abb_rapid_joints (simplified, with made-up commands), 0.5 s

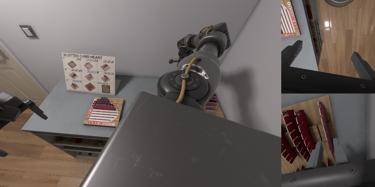R joints 84 103 -122 61 -56 19 -147, 101 -827 119, -1 0 -100, 33 -94 0, 24. L joints 135 -12 -122 95 -44 40 -159, 453 -56 394, 0 0 -100, 0 100 0, 110. Torso joints 858. Base. Head -66 49. Camera 82 -71 731, 27 -60 -75, -91 -41 0
T_ROB_R: MoveAbsJ [83.9,103.3,-122.3,60.8,-56.4,18.8,-146.7], v10, fine, tool0;
T_ROB_R: g_MoveTo 23.9;
T_ROB_L: MoveAbsJ [134.9,-11.5,-122.0,95.0,-43.6,40.3,-159.1], v10, fine, tool0;
T_ROB_L: g_MoveTo 110.0;
Set_torso [857.8];
Set_base [0.0,0.0,0.0];
Set_head [-65.5,49.0];

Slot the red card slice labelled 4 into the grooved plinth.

T_ROB_R: MoveAbsJ [81.0,98.8,-135.9,59.9,-39.9,25.3,-137.0], v150, fine, tool0;
T_ROB_L: MoveAbsJ [135.0,-11.5,-121.9,95.1,-43.6,40.2,-159.0], v10, fine, tool0;
